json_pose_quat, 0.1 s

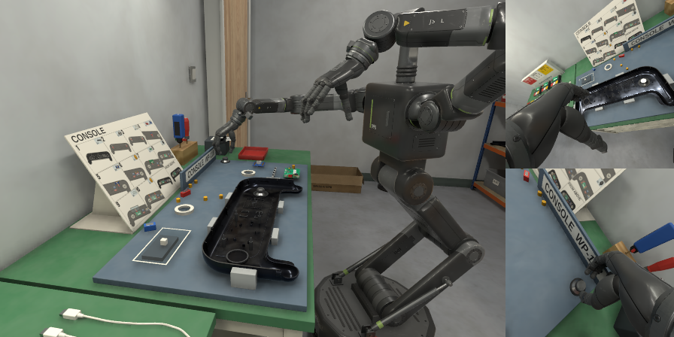R 643 -298 68, 0 0 -100, 98 22 0, 35, tips 15 22 124, 24 72 125, 6 72 125, -10 40 66, -22 39 59. L 404 296 313, 0 0 -100, -100 0 0, 96, tips 15 12 123, 21 -106 124, 4 -106 125, -13 -107 122, -28 -104 102. Base. Camera 685 1019 428, -12 -94 -32, -99 12 1
{"right": {"position": [0.643, -0.298, 0.068], "rotation": [0.001, -0.625, -0.781, 0.002], "gripper": 0.035, "thumb": [0.015, 0.022, 0.124], "index": [0.024, 0.072, 0.125], "middle": [0.006, 0.072, 0.125], "ring": [-0.010, 0.040, 0.066], "little": [-0.022, 0.039, 0.059]}, "left": {"position": [0.404, 0.296, 0.313], "rotation": [0.001, 0.707, -0.707, 0.000], "gripper": 0.096, "thumb": [0.015, 0.012, 0.123], "index": [0.021, -0.106, 0.124], "middle": [0.004, -0.106, 0.125], "ring": [-0.013, -0.107, 0.122], "little": [-0.028, -0.104, 0.102]}, "base": [0.000, 0.000, 0.000]}

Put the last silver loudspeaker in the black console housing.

{"right": {"position": [0.643, -0.298, 0.061], "gripper": 0.034, "ring": [-0.010, 0.040, 0.065], "little": [-0.021, 0.039, 0.059]}}
